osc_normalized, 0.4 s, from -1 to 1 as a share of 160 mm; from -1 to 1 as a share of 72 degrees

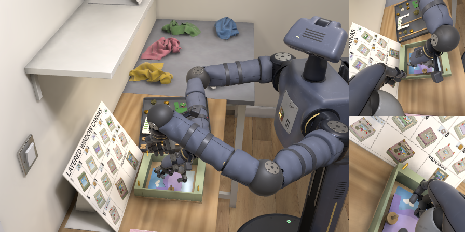R 544 30 62, 1 0 -100, 91 -40 0, 30, tips 15 16 107, 16 78 108, 6 43 74, -10 40 66, -21 39 59. L 561 188 311, -17 20 -97, -19 95 23, 96, tips 15 12 123, 21 -106 124, 4 -106 125, -13 -107 122, -28 -104 102. Base. Camera 653 1139 1165, -9 -81 -59, -99 13 -2

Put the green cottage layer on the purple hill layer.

[-0.144, -0.482, 0.007, 0.003, -0.001, -0.133, 0.37, 0.000, 0.000, 0.000, 0.000, 0.000, 0.000, 0.000, 0.000, 0.000, 0.000, 0.000, 0.000, 0.000, 0.000, 0.000, 0.000, 0.000, 0.000, 0.000, 0.000, 0.000, -1.00, 0.000, 0.000, 0.000, 0.000, 0.000, 0.000, 0.000, 0.000, 0.000, 0.000, 0.000, 0.000, 0.000, 0.000, 0.000, 0.000, 0.000, 0.000]
